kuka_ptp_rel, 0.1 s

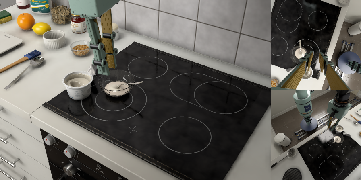R joints 5 33 99 -7 47 80, 801 -103 1095, 2 -9 -100, -99 -17 0, 28. Torso joints 164. Camera 201 -635 1606, 65 47 -60, 58 -81 -1

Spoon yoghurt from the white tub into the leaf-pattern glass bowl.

END
